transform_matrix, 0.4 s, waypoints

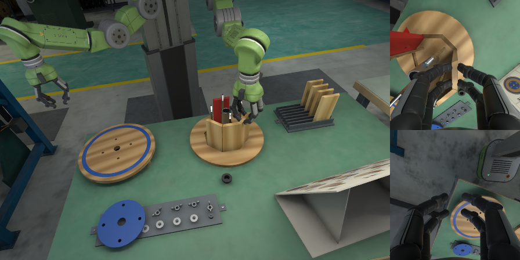R 175 -557 211, 0 0 -100, -10 99 0, 24, tips 19 -20 147, 18 20 146, -18 20 147, -18 -20 146. L 561 38 150, 0 0 -100, 89 45 0, 5, tips 19 10 145, 18 -12 146, -18 -11 146, -18 11 146. Base. Camera 1041 -330 660, -68 25 -68, 42 90 -9
right matrix: -0.995 -0.100 -0.002 0.175 -0.100 0.995 0.001 -0.557 0.002 0.001 -1.000 0.211; gripper: 0.024; thumb: 0.019 -0.020 0.147; index: 0.018 0.020 0.146; middle: -0.018 0.020 0.147; ring: -0.018 -0.020 0.146
left matrix: -0.448 0.894 -0.003 0.561 0.894 0.448 0.000 0.038 0.001 -0.003 -1.000 0.150; gripper: 0.005; thumb: 0.019 0.010 0.145; index: 0.018 -0.012 0.146; middle: -0.018 -0.011 0.146; ring: -0.018 0.011 0.146
base: 0.000 0.000 0.000

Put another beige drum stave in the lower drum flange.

right matrix: -0.995 -0.100 -0.002 0.175 -0.100 0.995 0.001 -0.558 0.002 0.001 -1.000 0.211; ring: -0.018 -0.021 0.146
left matrix: -0.449 0.894 -0.003 0.560 0.894 0.449 0.000 0.037 0.001 -0.003 -1.000 0.149; gripper: 0.011; thumb: 0.019 0.013 0.146; index: 0.018 -0.015 0.146; middle: -0.018 -0.014 0.147; ring: -0.018 0.014 0.146
